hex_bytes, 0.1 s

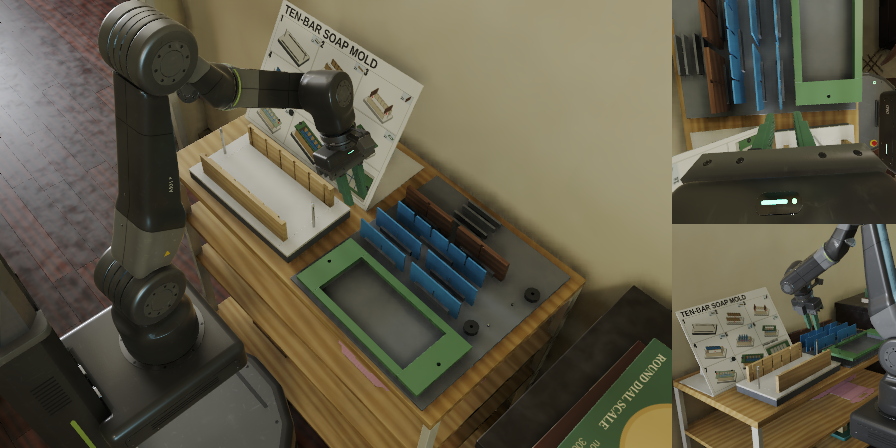R 33 972 856, 23 94 -25, -74 0 -67, 26. Base. Camera 1824, 0 78 63, 100 0 0

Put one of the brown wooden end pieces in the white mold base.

8D575B868800800800C26800800800
